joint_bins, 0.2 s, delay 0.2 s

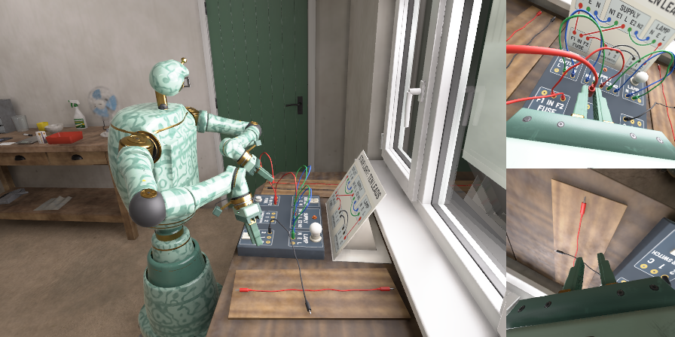R joints 80 61 -84 123 90 -108 61, 462 -310 142, 31 -22 -93, -53 77 -36, 26. L joints 80 23 -91 127 72 -131 -27, 470 54 197, 75 2 -66, 11 -99 10, 11. Torso joints 316. Base. Camera 623 -1115 717, -17 91 -37, 98 16 -7

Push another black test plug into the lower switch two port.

127 119 131 97 126 133 176 60 120 123 113 113 103 142 126 0 128 128 128 128
